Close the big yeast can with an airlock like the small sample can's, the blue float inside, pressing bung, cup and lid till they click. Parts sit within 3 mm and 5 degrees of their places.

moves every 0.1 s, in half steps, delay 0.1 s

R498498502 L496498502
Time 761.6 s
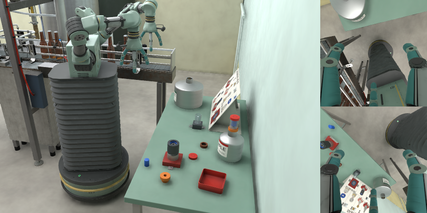C528 R464631619500600500492500600142t500418647i571541647m429541647e399577593 L484626698500600500508500400142t500582647i571459647m429459647e448584758

R498494502 L496494502
R496482502e506486501 L496482502e502488496
R496466502e504468502 L496466502e502472496
R496446502e504452502 L496448502e501454494
R496434502e505442506 L496434502e497442490
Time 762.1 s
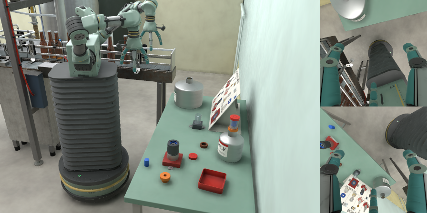C528 R464628619500600500492500600142t500418647i571541647m429541647e399573593 L484623698500600500508500400142t500582647i571459647m429459647e448580757

R496430502e505440506 L496432502e497440490
R498434502e504440504 L498436502e499444492
R498440502e506444501 L498442502e502446496
R498442502e506444501 L498442502e502446496
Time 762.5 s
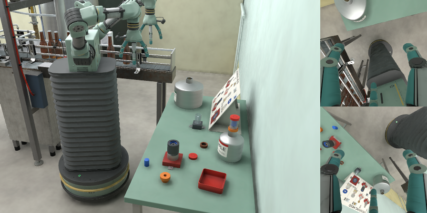C528 R464619619500600500492500600142t500418647i571541647m429541647e399566593 L484614698500600500508500400142t500582647i571459647m429459647e447573757

R498444502e506444499 L498444502e504448496
R496440502e504444500 L496440502e502446496
R496440502e504444500 L496442502e502446496
R496440502e506444499 L496442502e502446496
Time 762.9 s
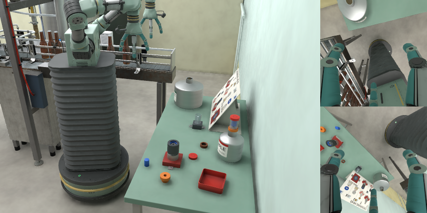C528 R464609619500600500492500600142t500418647i571541647m429541647e399555593 L484604698500600500508500400142t500582647i571459647m429459647e448561757

R496448502e508448497 L496450502e506450499
R496464502e508458495 L496464502e508462501
R498480502e508476495
hold
